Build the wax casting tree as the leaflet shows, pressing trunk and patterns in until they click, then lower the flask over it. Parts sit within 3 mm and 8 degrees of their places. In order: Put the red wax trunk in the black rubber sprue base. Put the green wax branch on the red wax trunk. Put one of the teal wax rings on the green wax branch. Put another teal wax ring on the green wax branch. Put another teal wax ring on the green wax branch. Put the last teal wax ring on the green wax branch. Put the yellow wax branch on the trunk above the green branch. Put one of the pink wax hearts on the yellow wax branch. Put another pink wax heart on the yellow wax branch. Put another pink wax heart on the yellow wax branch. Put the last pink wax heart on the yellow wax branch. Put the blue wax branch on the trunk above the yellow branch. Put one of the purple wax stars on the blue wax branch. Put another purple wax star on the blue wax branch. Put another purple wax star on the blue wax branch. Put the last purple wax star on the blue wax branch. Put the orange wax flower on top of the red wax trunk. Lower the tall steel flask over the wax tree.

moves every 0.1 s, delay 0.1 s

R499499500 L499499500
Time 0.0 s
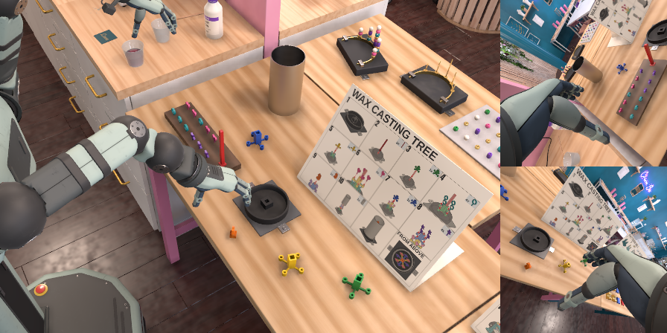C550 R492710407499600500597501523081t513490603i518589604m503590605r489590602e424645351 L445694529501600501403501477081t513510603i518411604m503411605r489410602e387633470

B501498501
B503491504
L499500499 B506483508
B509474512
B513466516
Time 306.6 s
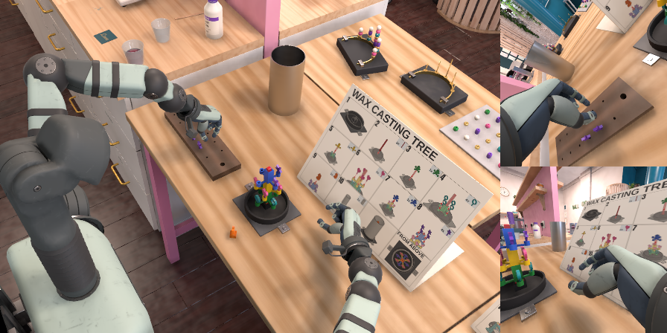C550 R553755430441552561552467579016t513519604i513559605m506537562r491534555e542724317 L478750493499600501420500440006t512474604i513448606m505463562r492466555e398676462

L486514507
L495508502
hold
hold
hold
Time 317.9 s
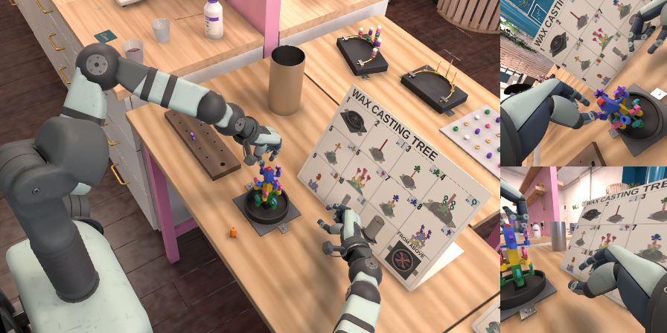C550 R553755430441552561552467579016t513519604i513559605m506537562r491534555e542725317 L518733457500600500416500446006t513474604i513448605m506464562r491466556e433659448

L498491498
Lt498498500
Lt497497499
Lt497498499
hold
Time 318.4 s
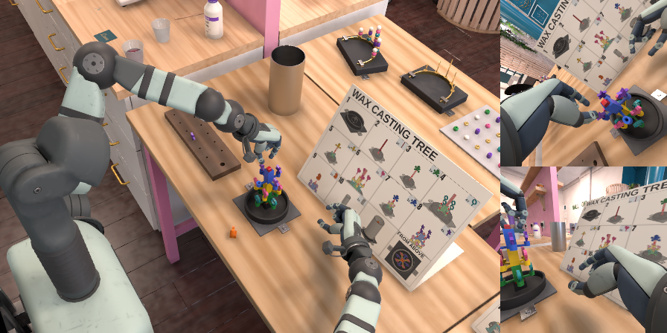C550 R553755430441552561552467579016t513519604i513559605m506537562r491534555e542724317 L518731456501600501416501446006t514474605i513448605m506464562r491466556e432657447

Lt499500500
hold
L499499499
hold
L496500497500499499500
L493502495500497499500
L492505495500497500500
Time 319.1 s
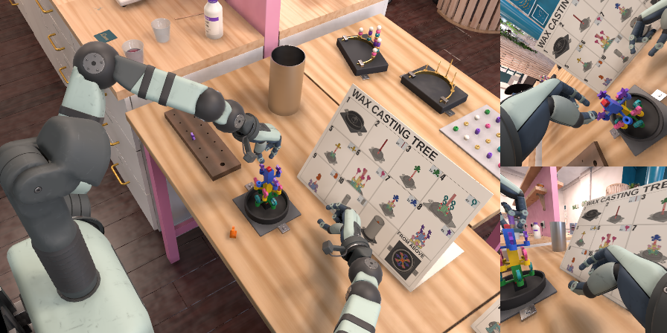C550 R553755430441552561552467579016t513519604i513559605m506537562r491534555e542724317 L518731457501600501416501446006t513474605i513448605m506464562r491466556e431657447

L495507496500498500500
L497509497
L499509498
L499506499
hold
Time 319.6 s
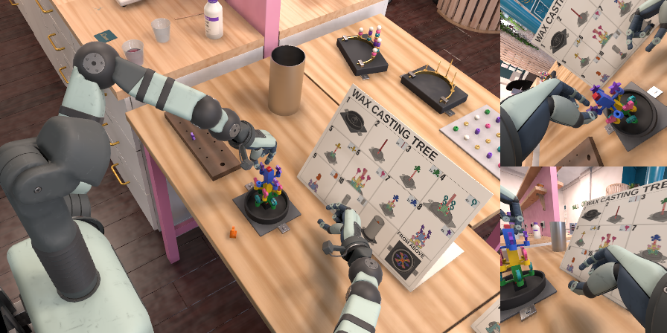C550 R553755430441552561552467579016t513519604i513559605m506537562r491534555e542724317 L515735455501600500418501443006t513474605i513448605m506464562r491466556e432658448

hold
Lt500498500
Lt499494500i500503501
hold
Lt500494500i501505500
Lt500495500i501507500
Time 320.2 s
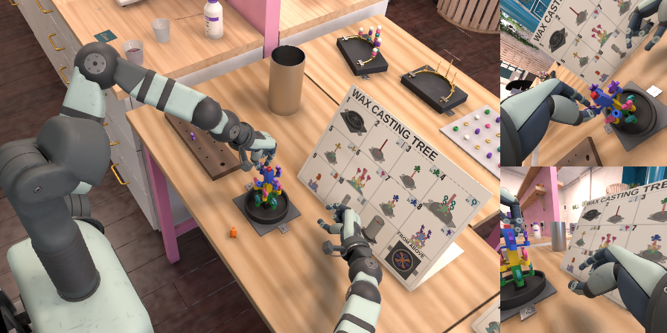C550 R553755430441552561552467579016t513519604i513559605m506537562r491534555e542724317 L515736455501600500418501443001t512470605i513449606m506464562r491466556e432658448

Lt500495500i501507500
Lt500497499i500503499
Lt501493497i501507497m500500499r500500498
Lt501491496i501506497m500500497
L499498499i501505497r500500497
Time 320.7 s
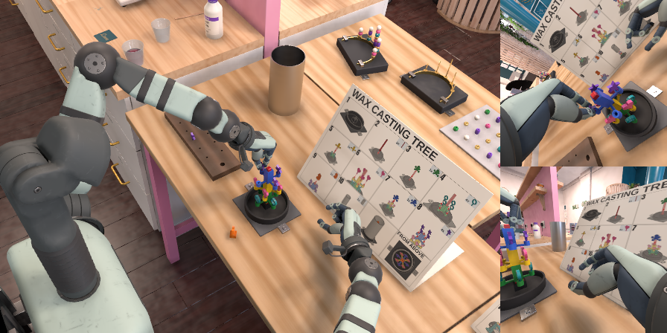C550 R553755430441552561552467579016t513519604i513559605m506537562r491534555e542724317 L515736455501600500418501443000t512468605i514455606m506464562r491466555e432658448

L499496499t501491497i501504498m500500497
Li501505497m500500497r500500498
hold
Lm500500497r500500498
hold
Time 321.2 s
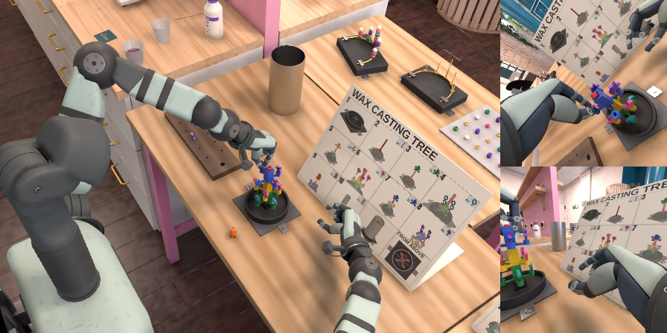C550 R553755430441552561552467579016t513519604i513559605m506537562r491534555e542724317 L515735455501600500418501443000t512467604i514453605m506463557r491466552e432658448

Li501507498r500500498
hold
hold
L499502499m500499499r500499499
L499504499t501495498i501505498
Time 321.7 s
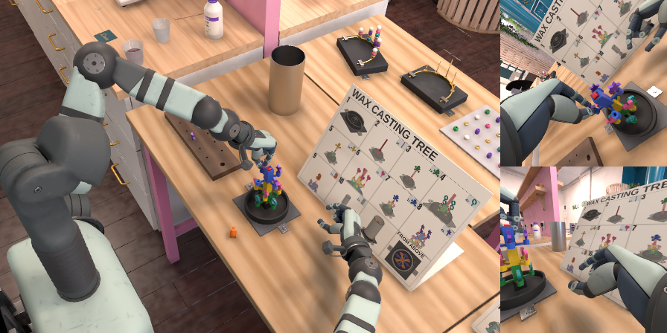C550 R553755430441552561552467579016t513519604i513559605m506537562r491534555e542724317 L515735455501600500418501443000t512467604i513453606m506463555r491466549e432658448

L498503499t500498499i500502499m499500500
Lt500501500i500499500m500501501r500501501
L499500499
Lt500501500i500499500
Lt500501500i500499500
Lt500503500i499497500
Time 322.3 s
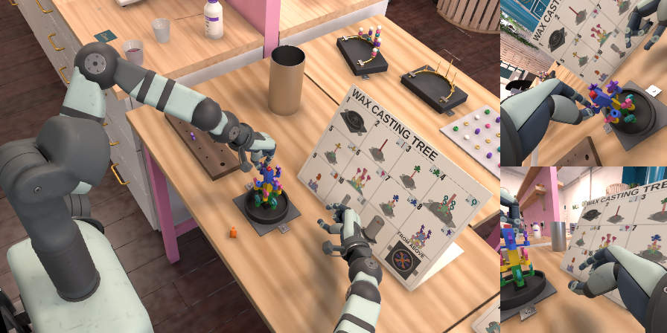C550 R553755430441552561552467579016t513519604i513559605m506537562r491534555e542724317 L515736455501600500418501443000t512468604i513452606m506464555r491466550e432658448

Lt500505500i499496500m500500502r500500502
Lt501504500m500500504r500500503
Li500498500r500500504
L499498500m499500504r500500503
L498491501t500501500m499500502r500500502
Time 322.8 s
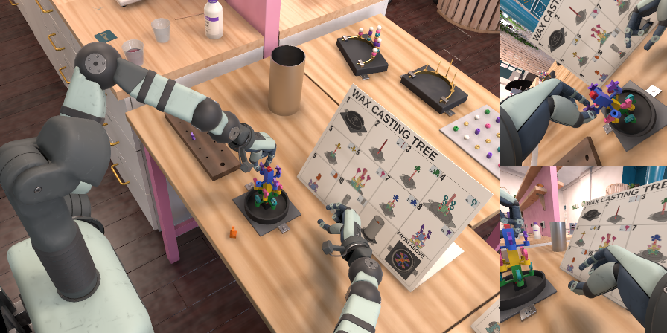C550 R553755430441552561552467579016t513519604i513559605m506537562r491534555e542725317 L515736455501600500418501443005t512473604i513448606m506464559r491466553e432658448

L495486504m500500502r500500502
L485489515500499500500m500500502
L475496527
L467504535
L463510539
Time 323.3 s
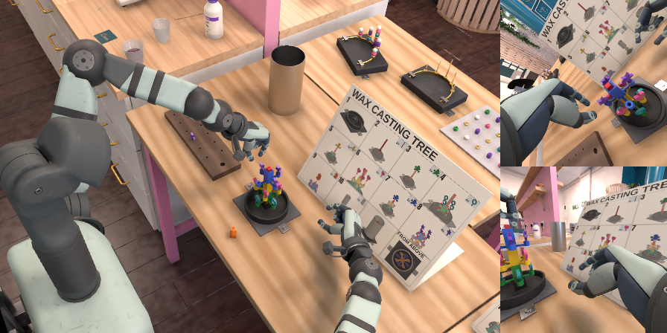C550 R553755430441552561552467579016t513519604i513559605m506537562r491534555e542724317 L509732461501600501418501442006t513474604i513448606m505464562r491466556e424658450

L461513539501499500500e463521519
L461515537e464524517
L462517536e465525514
L462517537500499500500e467526511
L462518536e469527508
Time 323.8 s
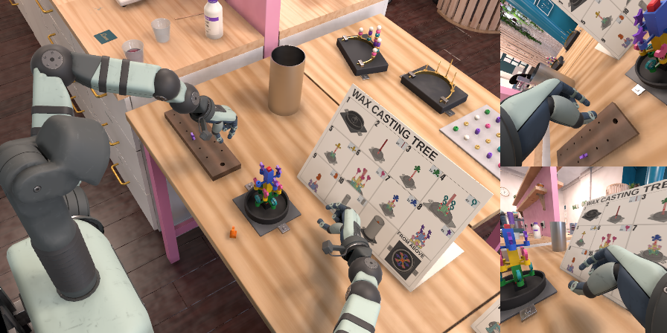C550 R553755430441552561552467579016t513519604i513559605m506537562r491534555e542724317 L491739480502600501419502442006t513474604i513448606m505464562r491466556e403669459

L462519535e471529506
L463520533501499500500e474528504
L466521531e479527503
L476519521e488521503
L488516510e495513502
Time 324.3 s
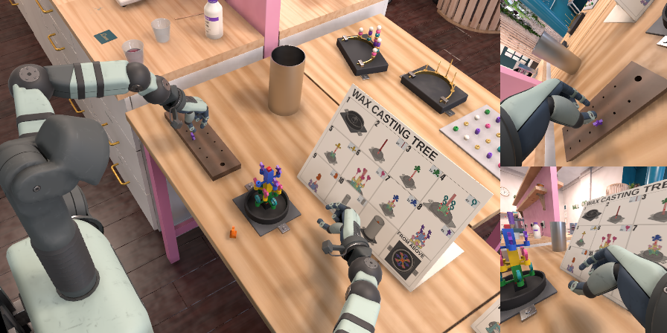C550 R553755430441552561552467579016t513519604i513559605m506537562r491534555e542724317 L470751502502600501420502440006t513474604i513448606m505464562r491466556e387685462

L496508502e501505502
L498502499
L499499498
hold
hold
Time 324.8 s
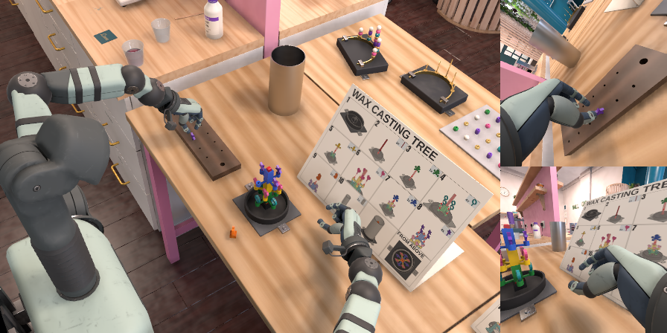C550 R553755430441552561552467579016t513519604i513559605m506537562r491534555e542724317 L467755505502600501420502440006t513474604i513448606m505464562r491466556e385689463

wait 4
L499498498
hold
hold
hold
L500505498500500501500
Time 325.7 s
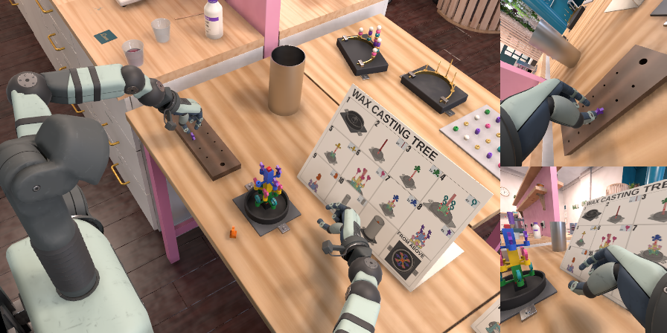C550 R553755430441552561552467579016t513519604i513559605m506537562r491534555e542724317 L467755505502600501420502440006t513474604i513448606m505464562r491466556e385689463

L500511498
L499513498500500501500
L499511499
L499507499
hold
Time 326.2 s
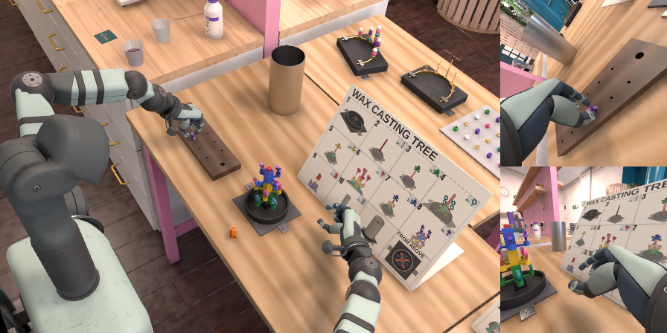C550 R553755430441552561552467579016t513519604i513559605m506537562r491534555e542724317 L467761505500600501420501440006t513474604i513448606m505464562r491466556e387690463

L499499498
Lt500499500i500503500
Lt500495500i500506500
hold
Lt500496500i501506500
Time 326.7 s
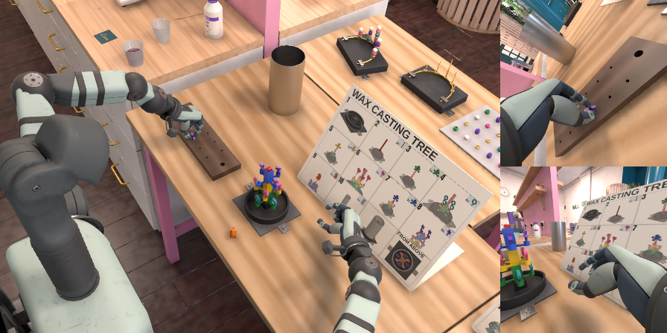C550 R553755430441552561552467579016t513519604i513559605m506537562r491534555e542724317 L467761505501600501420501440001t513471604i513451606m505464562r491466556e387690464

Lt500496500i501506499
Lt500496500i501504499
Lt501497499i501505499
Lt501492497i501508497m500500498r500500498
L499497498t501493497i501509497m500500497
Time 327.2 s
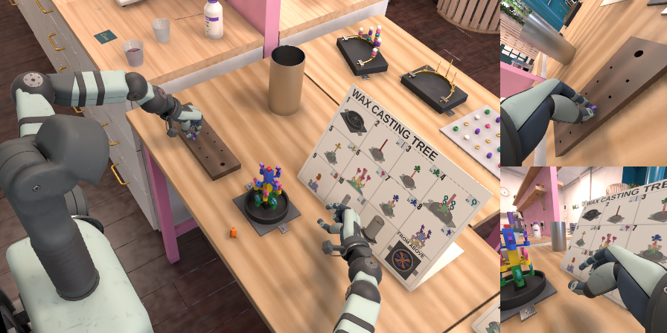C550 R553755430441552561552467579016t513519604i513559605m506537562r491534555e542724317 L467761505501600501420501440000t513469605i514455606m505464562r491466556e387690464

L499491498t500492497i501509497r500500497
L501484496m500500497
L510478485t501492498r500500498
L520476474501500499500m500500497r500500498
L526477465
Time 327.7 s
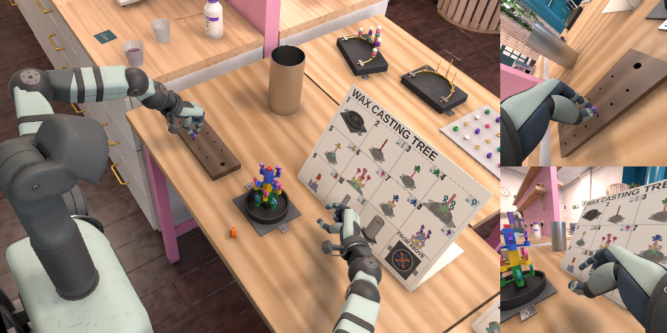C550 R553755431441552561552467579016t513519604i513559605m506537562r491534555e542724317 L469756502501600501420501440000t512468604i514455606m505464558r491466552e387687463

L529479461501501499500m500500498r500500498
L530479459
L529480458500501498500e527476495
L528480457m500499499r500499499e529476493
L528480458500500499500e532474490
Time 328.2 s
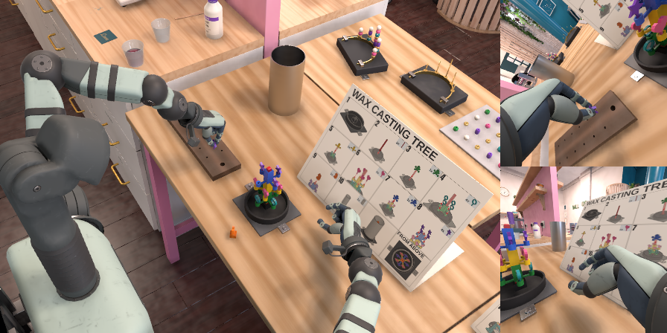C550 R553755430441552561552467579016t513519604i513559605m506537562r491534555e542724317 L486744480503600503419504441000t512468605i514455606m505464555r491466550e398673461

L529480458501500498500
L529482457
L529482457500501498500
L529483458
L528485460501501499500
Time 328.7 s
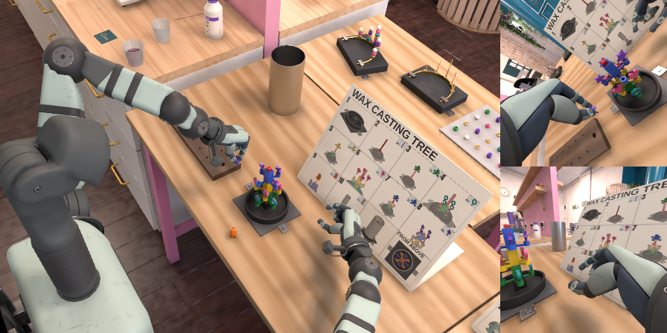C550 R553755430441552561552467579016t513519604i513559605m506537562r491534555e542724317 L502734457506600503419507442000t512468605i514455606m505463555r491465549e416659452

L526488464
L518495475500500499500
L510502488
L504503497
L500501500500500499500
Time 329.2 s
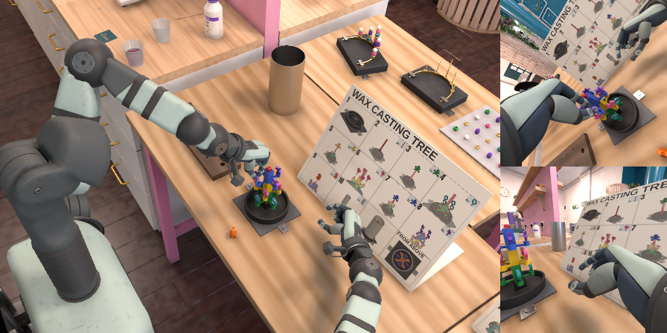C550 R553755430441552561552467579016t513519604i513559605m506537562r491534555e542724317 L512731444506600504419508442000t512468605i514455606m505463555r491465549e430652443

hold
L499499499
hold
hold
hold
hold
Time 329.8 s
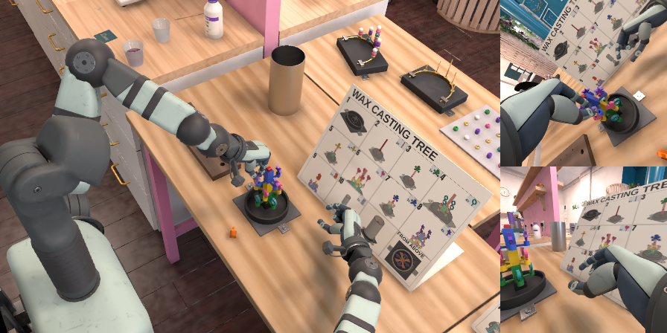C550 R553755430441552561552467579016t513519604i513559605m506537562r491534555e542724317 L512732444507600504419508442000t512468605i514455606m505463555r491465549e431652443

hold
L499500500
hold
L499500500
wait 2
L499500500500500498500
L499501500501499496500
L499503500501498496500
L499505500501498497500t502492497m500500499r500499499
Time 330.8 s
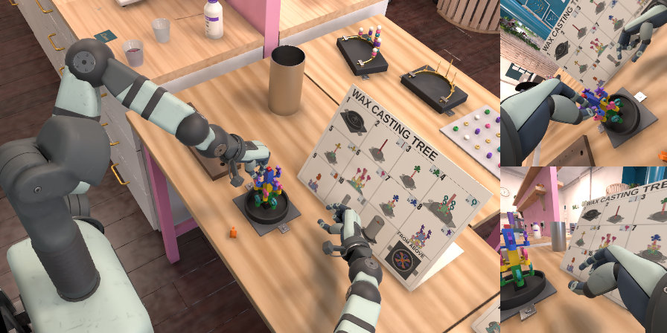C550 R553755430441552561552467579016t513519604i513559605m506537562r491534555e542724317 L512732444510599505420511442000t512468605i514455606m505463555r491465549e430653443

L500506500
L500506499500500499500
L499504499
hold
hold
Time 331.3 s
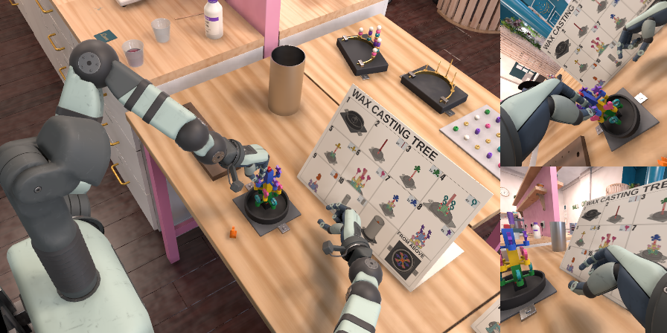C550 R553755430441552561552467579016t513519604i513559605m506537562r491534555e542724317 L513735445513599505421514440000t513468604i514455606m505463554r491464548e432654444

hold
hold
L499500499502500497500
L498500499504500494500t501494498i501506498
L498501499505500492500t500498499i500502499e502504503
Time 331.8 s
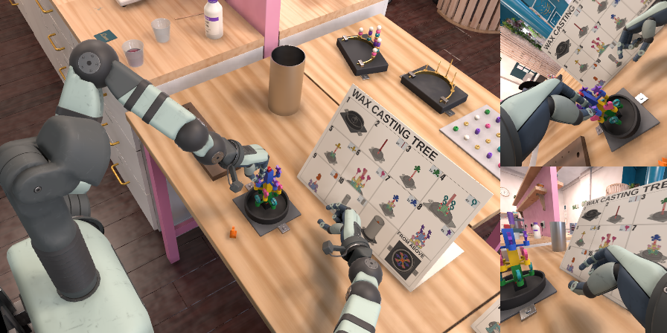C550 R553755430441552561552467579016t513519604i513559605m506537562r491534555e542724317 L513735445515599506421515441000t513468604i514455606m505463554r491464548e432654444

L498500499505500492500t500501500i500499500
L498500499503500495500
Lt500501500
L499496499t500501500i500499500
L499492499t500504500i499497500
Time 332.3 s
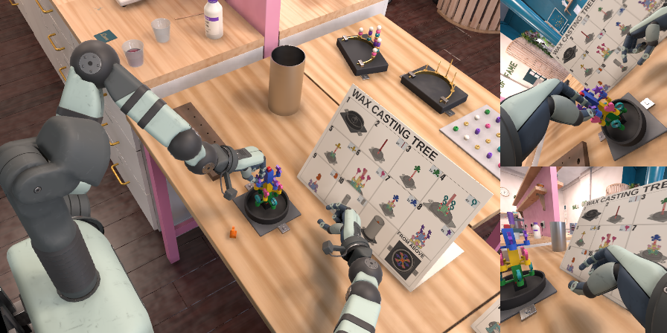C550 R553755430441552561552467579016t513519604i513559605m506537562r491534555e542724317 L512735445524596513423527442000t513470604i514453606m505463554r491464548e432655444

L499489499t500506500i499493499m500500502r500501502
L498490499t500505500i499494499m500500503r500501504
L497493498502502501500t500502500i500497499m500500503r500501505
L495498497503504501500t500499500i500499500m500500502r500501504
L494500496503504501500m500500502r500501503
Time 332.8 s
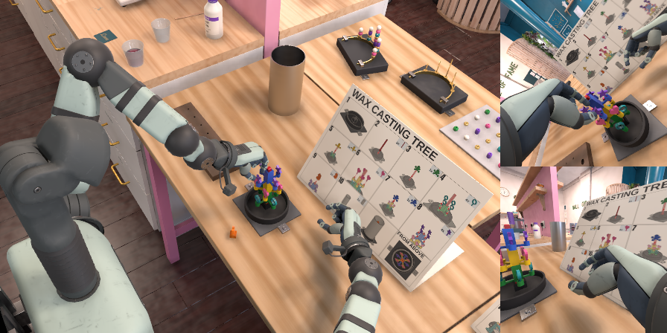C550 R553755430441552561552467579016t513519604i513559605m506537562r491534555e542724317 L512731444524596513422527443007t513475604i513448605m505463557r491465552e429653443

L494501496502504501500m500500502
L496500497501503501500m500500502r500500501
Li500501500m500500502r500500501
Lm500500502
L499500500m500500502
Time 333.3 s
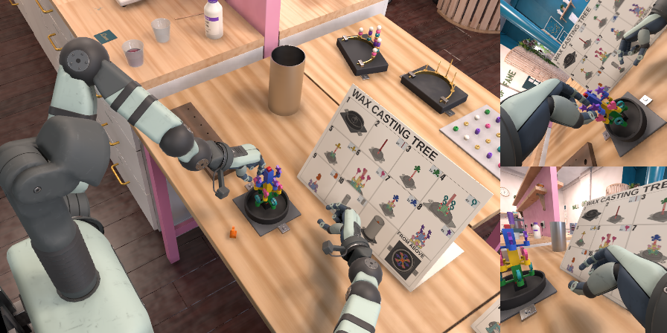C550 R553755430441552561552467579016t513519604i513559605m506537562r491534555e542724317 L510732443523596515419528448006t513474604i513448605m505463560r491466555e427653444

hold
Lm500500501
Lm500500501
L499499499
hold
L499501499501500500500
L499503498
L499505498
L499506498
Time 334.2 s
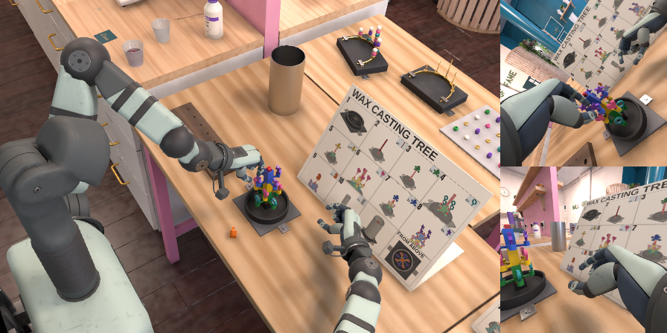C550 R553755430441552561552467579016t513519604i513559605m506537562r491534555e542724317 L510733443523596516419528449006t513474604i513448605m505463562r491466555e428653444

L499509499
L499512499
L498513499
L498513500
hold
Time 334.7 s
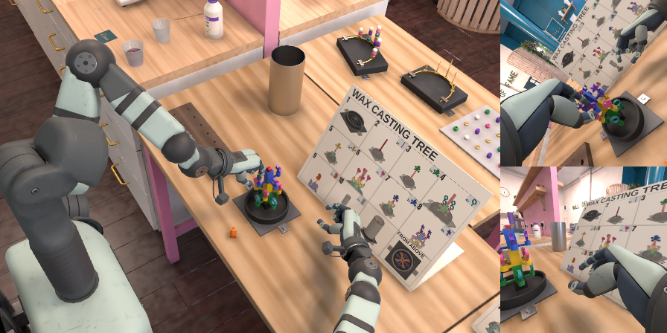C550 R553755430441552561552466579016t513519604i513559605m506537562r491534555e542724317 L510735443524596516419529449007t513474604i513446605m505463562r491466555e431654444

L498510501499500503500
L498504501
L498497501
L498492501i500502500
L498489500
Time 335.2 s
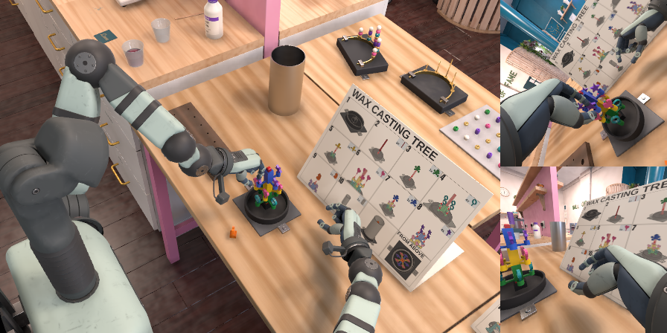C550 R553755430441552561552467579016t513519604i513559605m506537562r491534555e542725317 L510735443524596516419529449006t513474604i513447605m505463562r491466555e430653444

L498490499
Li500499500
hold
hold
hold
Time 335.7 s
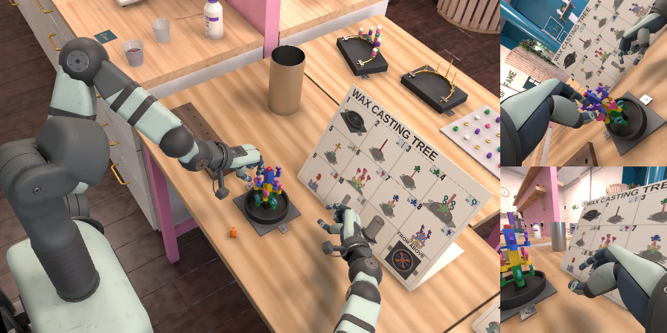C550 R553755430441552561552467579016t513519604i513559605m506537562r491534555e542724317 L510732443523596516419528449006t513474604i513448605m505463562r491466555e428652443

hold
hold
L503500501499497499500
L507501503499494499500
L507505503499495499500
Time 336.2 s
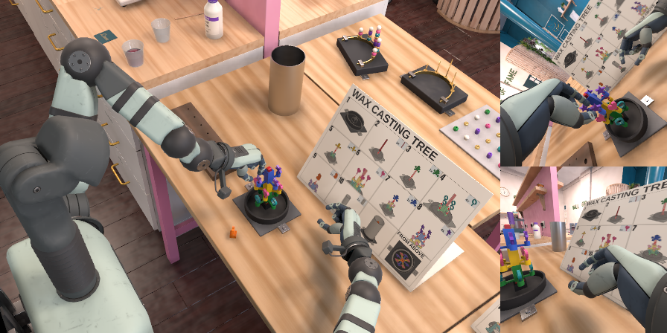C550 R553755430441552561552467579016t513519604i513559605m506537562r491534555e542724317 L511732444523596515421527446006t513474604i513448605m505463562r491466555e429652443

L505508502499496500500e513506503
L502508502497498502500e509507505
L501506501496499505500e505505503
L500504500496500507500
L500503500496500507500
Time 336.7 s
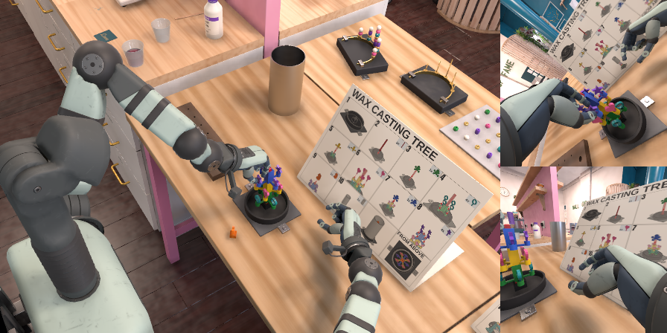C550 R553755430441552561552467579016t513519604i513559605m506537562r491534555e542724317 L513735445518598512422521441005t513474604i513450605m505463562r491466555e434654443

L500503500497500504500
Li499497501
Li499496501
Lt500499500i500497501
Lt500496500i500502501
hold
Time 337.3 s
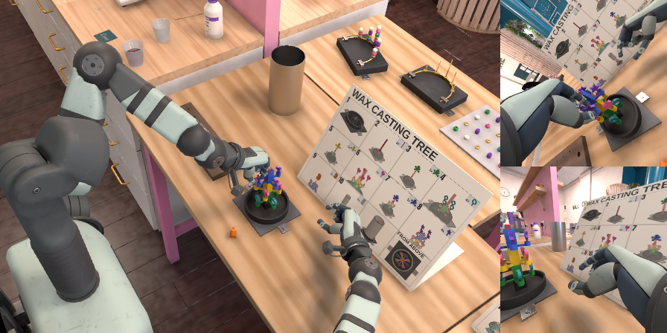C550 R553755430441552561552467579016t513519604i513559605m506537562r491534555e542725317 L513736444513599509421516440004t513473604i513451605m505463562r491466555e434654443

Lt500496500i500504500
Lt500496500i501506499
Lt500496500
Lt500499499i500502499
Lt500494498i501506498m500500499r500500499
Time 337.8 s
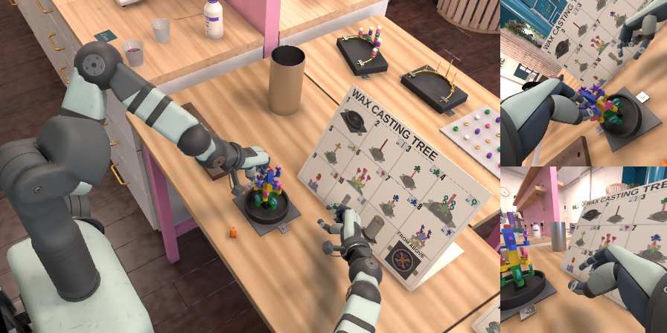C550 R553755430441552561552467579016t513519604i513559605m506537562r491534555e542724317 L513736445513599509421515440000t513469605i514455606m505463562r491466555e434654443

L500499500i501507497m500500497r500500497
L500497500t501493498
L499496499m500500497r500500498
Li501506498m500500497r500500498
Lr500500498
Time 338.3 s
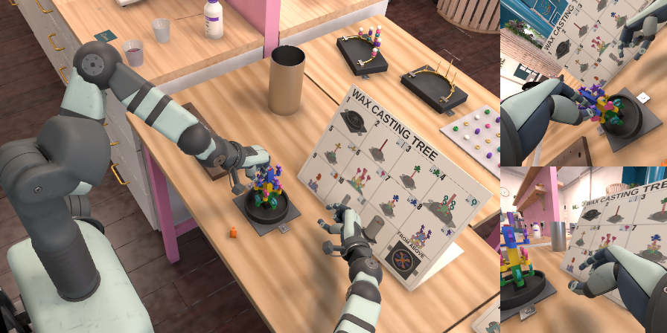C550 R553755430441552561552467579016t513519604i513559605m506537562r491534555e542724317 L513735445513599509421515440000t513469604i514455605m505463559r491466552e434654443

L499499500
Lm500500498r500499498
hold
L499499499
Lm500500498r500499499
hold
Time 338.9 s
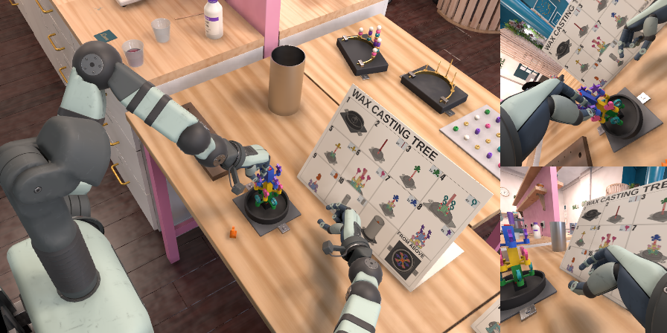C550 R553755430441552561552467579016t513519604i513559605m506537562r491534555e542724317 L513735445513599509421515440000t513469604i514455605m505463555r491465549e433654443

L499500499
L499503499502500498500
L498505499503500495500t501495499i501505499
L498504499504500494500t500498500i500502500
L497501499504500493500t500501500i500500499
L497500499505500493500i500499500
